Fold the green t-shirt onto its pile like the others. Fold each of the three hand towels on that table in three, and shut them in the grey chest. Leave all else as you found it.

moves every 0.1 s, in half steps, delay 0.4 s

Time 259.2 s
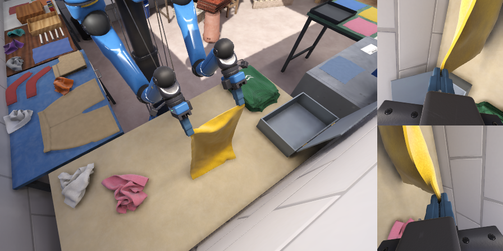C558 R492648335535576446541435436006e434665404 L546648370535576446458565564003e506666451

R470546548504500504500 L470546548504500502500
R469546546506500504500 L469546546506500504500
R469548544508500505500 L469548544508500505500
R471550544508500505500 L469550544508500505500
R471550544508500505500 L471550546508500505500
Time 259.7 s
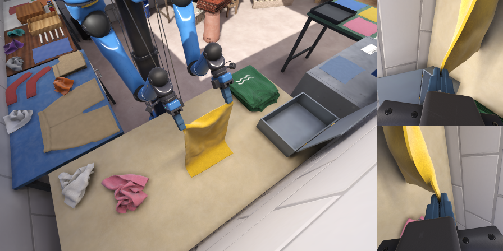C558 R484660348534577446542436435006e423675417 L538660383534577446458564565003e498676466

R469550546508500505500 L471550546508500505500
R469550546508500505500 L469550546508500505500
R471550546506500504500 L469550546506500506500
R471550546504500504500 L471550544504500504500
R471548544504500502500 L471550544504500502500
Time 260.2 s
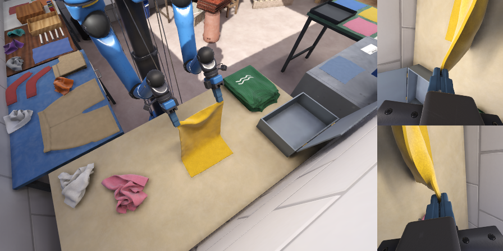C558 R475674361531582452545443431006e412681428 L530674396531582452456557569003e492681480

R471548544504500502500 L471548544504500502500
R471548544 L471548544
R471550544502500502500 L471550544502500502500
R471550544 L471550544502500502500
R473546542502500502500 L473548542502500502500
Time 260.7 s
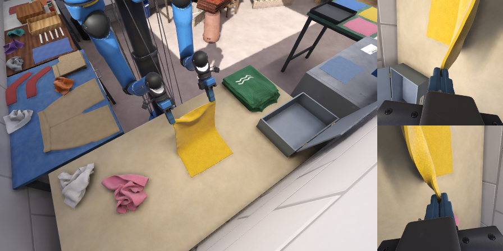C558 R467688373528585456546448428006e397684440 L521688408528585456454552572003e486684499

R478538534 L478538534
R484528523 L484526525
R491514513 L491514513
R498504504
hold
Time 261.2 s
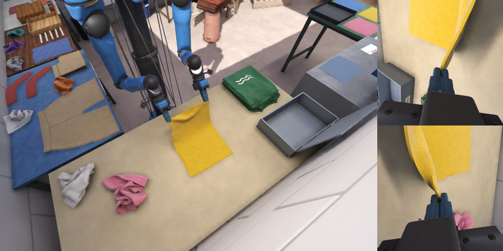C558 R460700384527586457547450428006e384683449 L514700419527586457453551572003e482683515

hold
hold
hold
L500500502
B497500500
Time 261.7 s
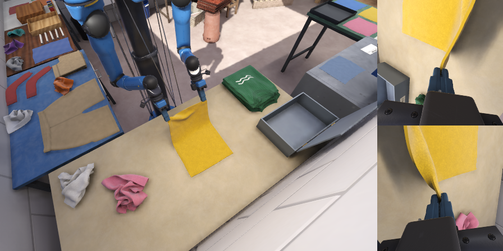C558 R458704388527587458547450427006e379682452 L512704422527586458453550572003e481681520

B487500501
B472500501
L496496506500500500500 B458500501
L493492513 B450500501
B449500501
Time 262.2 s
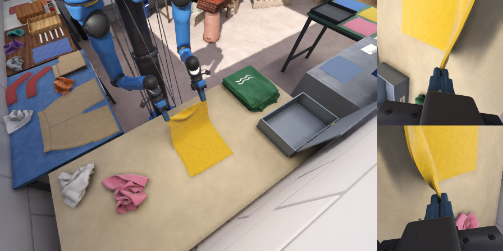C558 R458704388527587458547450427006e379682452 L512704423527586458453550573003e481681521

B455500501
B466500501
B482499501
hold
hold
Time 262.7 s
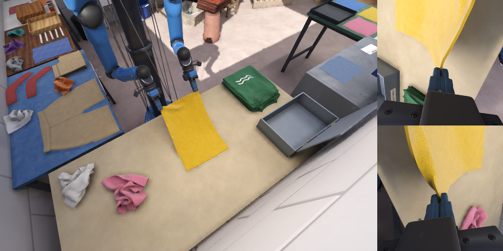C558 R443703412527586457547449428006e365682475 L497703447528586457453551572003e466681543

hold
hold
hold
hold
hold
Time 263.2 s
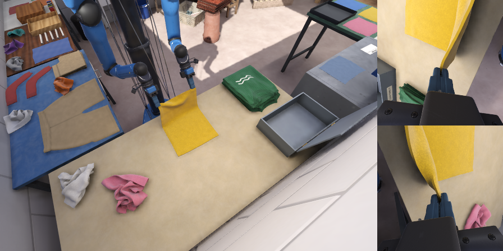C558 R442704413527587458548450428006e362682478 L496704448527587458452550573003e464682547

hold
hold
hold
hold
hold
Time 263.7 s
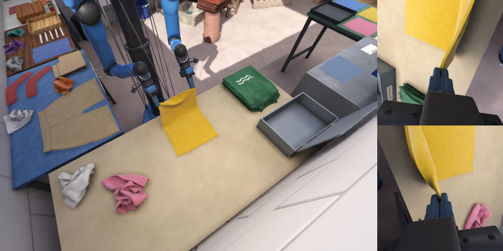C558 R441704414527587458548450428006e362682478 L495704450527587458452550572003e463681547

hold
hold
hold
R498512500504502502500 L500512500504502504500
R494526502508502505500 L498526500508502505500
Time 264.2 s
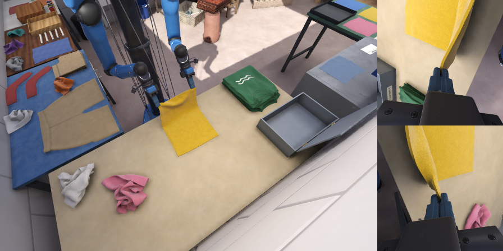C558 R442704414527587458548450428006e362682478 L495704449527587458452550572003e464681547

R492538503515504509500 L498536496515504509500
R490544501519506513500 L497544492519504513500
R494544494523504514500 L501544484523504512500
R501538486525504514500 L506538477525504514500
R506534477525504514500 L512534471525504516500
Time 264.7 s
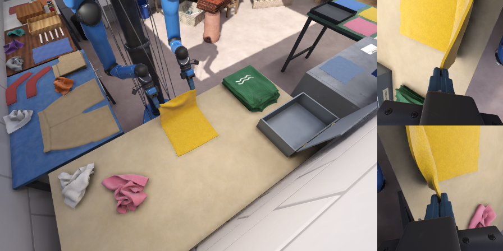C558 R441708415524589461548454425006e363682478 L495708449524589462452545575003e464682546

R510530473523504514500 L514530467525504514500
R512528471523502514500 L514528467523502512500
R512528471523502514500 L514526469523502512500
R514526471521502512500 L514526469521502512500
R514526471521500512500 L514526469521500512500
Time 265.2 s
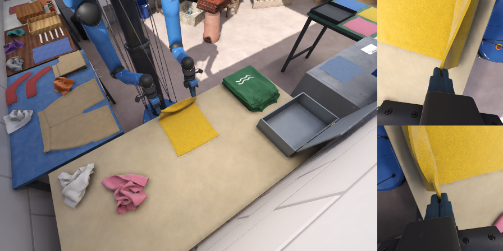C558 R441720410510598484549481415006e377684469 L497720442509598484451519585003e468684525

R514528471521500512500 L514528469521500512500
R514530471521500510500 L514530471521500512500
R512530473519500511500 L514532473519500511500
R512532473519500511500 L514532473519500511500
R514532475519500511500 L512532473517500511500
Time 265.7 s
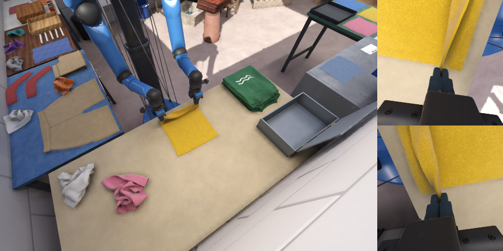C558 R445728402497600505549506413006e391682455 L501728434497600505451494587003e476681505

R514532475517500509500 L512532475517500509500
R514534475515500507500 L514534475515500509500
R512534477513500507500 L514534477513500507500
R509528481508500505500 L511528483508500505500
R505522488 L507522489504500502500
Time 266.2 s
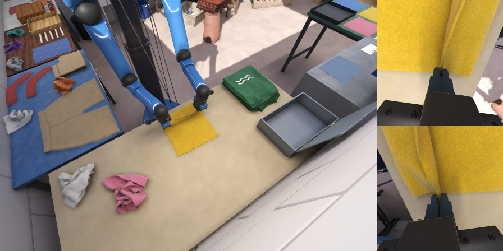C558 R449737395487596523547526416006e403675441 L505737426487596523453474584003e483673487

R502510496500500500500 L502510496502500500500
R500502500
L498500502
hold
hold
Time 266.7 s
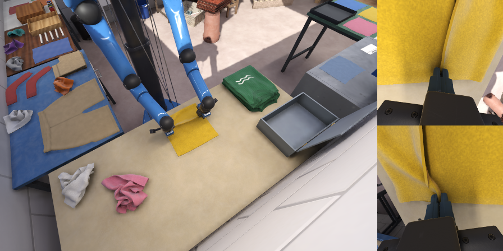C558 R451744390483594530546534418006e410669431 L507744422483594530454465582003e489664475

hold
R500500500496500498508 L502500500494500496511
R502498498490500495518 L502500498490500495521
R504498496487500493500 L502500496487500493500
R504498494487500493500 L504498494487500493500
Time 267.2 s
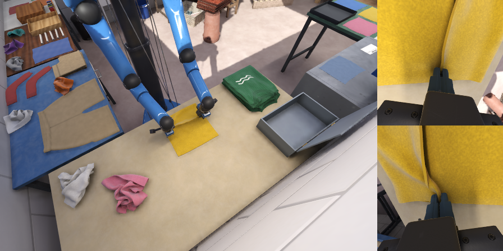C558 R451744390483594530546534418006e410669432 L507744422483594530454466582003e489664475

R503498492490500495500 L504498494490500495500
R505496492492500495500 L505496490492500495500
R509484487490500495500 L509484485490500495500
R511470481487500493506 L511470481487500493506
R507458485487500493500 L507458487487500493500
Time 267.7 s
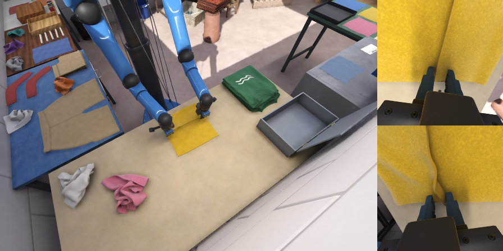C558 R451744389489597520548523415024e406673436 L508743421489597520452477585024e486669482

R504452494490500495503 L504452494490500495503
R504452498494500496500 L506452498494500496500
R504454498496500496503 L508454499496500496503
R506456498496500498500 L508456499496500498500
R506458498498500498500 L508458501498500498500
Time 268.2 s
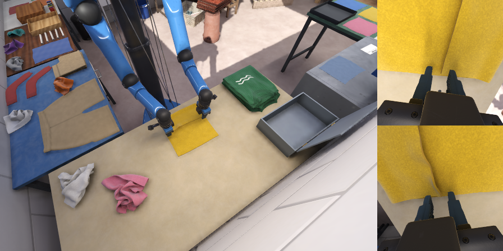C558 R454735385494599510549511413033e404675439 L510735417494599510451489587033e484672486

R504474500 L506474502
R500492500
hold
hold
L500500500498500500500 B501500500
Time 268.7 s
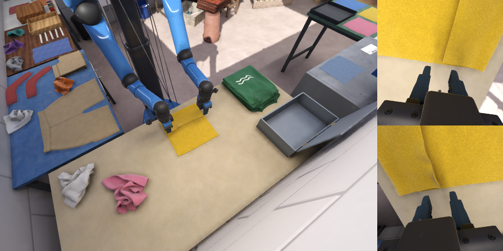C558 R455724385497600506549507413036e403675440 L512724417497600506451493587036e484673487

B505500500
R500500500498500500500 B511499499
B518499499
L502502494 B523499499
B527498499
B529498498
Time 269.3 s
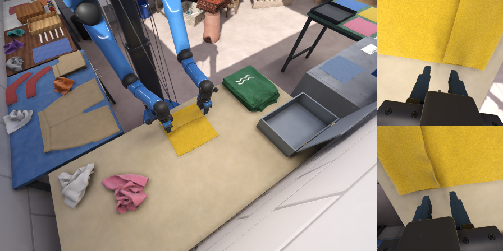C558 R455724384497600507549507413036e404675439 L512724417497600506451493587036e484673487

B531498498
R498498502 B531498498
B530498499
B528499498
B525499498
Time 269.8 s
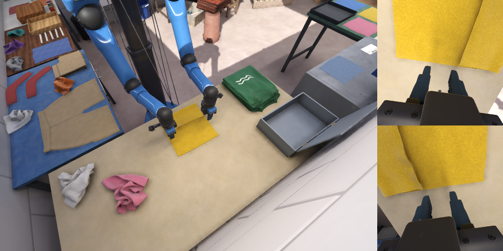C558 R461724373497600506549507413036e410675428 L518724404496600506451493587036e491673475

B521499499
B516499500
B510499499
R498496504500500500500
hold
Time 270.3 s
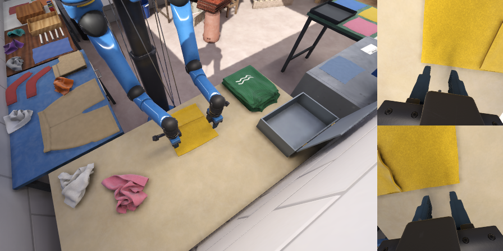C558 R468724357497600506548507412036e418675413 L526724389496600506452493587036e499673459

hold
hold
hold
hold
L500500500
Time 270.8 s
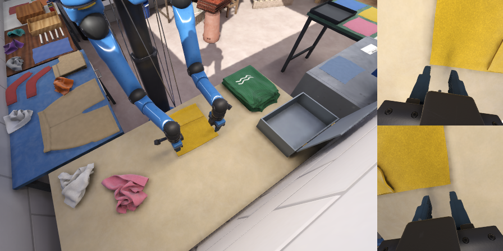C558 R470724354497600506548507412036e419675410 L527724385497600506452493588036e500673456

hold
hold
hold
R504510498 L502510498
R508524495 L504524496
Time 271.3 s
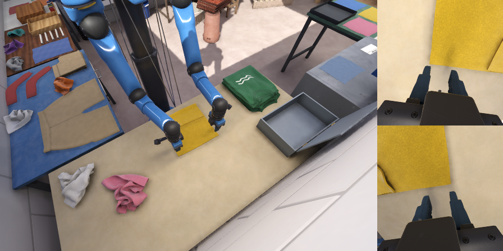C558 R470724354497600506548507412036e419675410 L527724385497600506452493588036e500673456

R512540493 L506540494
R514550493500498500500 L508548493500498500500
R513552491 L510552493
R513548491500498500500 L508550493500498500500
R512540493 L506542494
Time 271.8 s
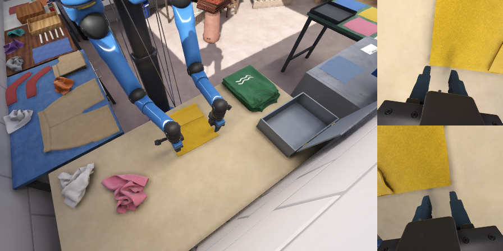C558 R471728354496600506548507412036e420674409 L528728385497600506452493588036e501672456

R510530495 L504530494
R504518498 L502518498500500500500
R500510500 L500510500
R500510500 L500510500
R500514500 L500514500
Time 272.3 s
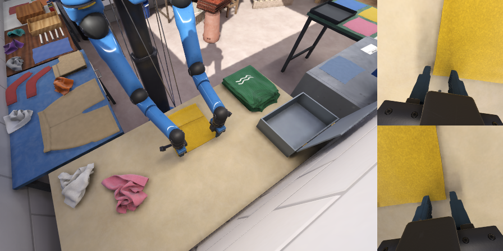C558 R474740352496600507549508413036e423672407 L530740383496600507451492587036e502671453

R500514500 L500514500
R500514500 L500514500
R500512500 L500512500
R500510500 L500510500
hold
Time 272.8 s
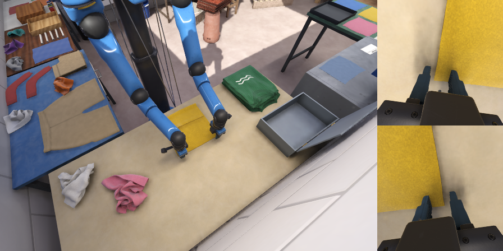C558 R475745351496600507549508413036e424671406 L530745383496600507451492587036e503669451

hold
hold
R498502502500500500494 L498502502500500500494
R498502504502500500488 L498502504502500500488
R496502506502500502500 L496502506
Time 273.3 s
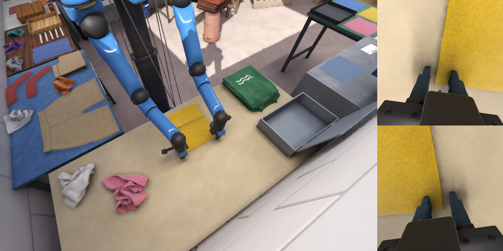C558 R475747351496600507549508413036e425671405 L530747383496600507451492587036e503669451

R496500504502500502487 L496502506502500502484
R496502506504500502500 L496502506504500504500
R496502506504500502491 L496502506504500504491
R496502506504500504491 L496502506504500502491
R494502506506500504497 L497502508506500504494
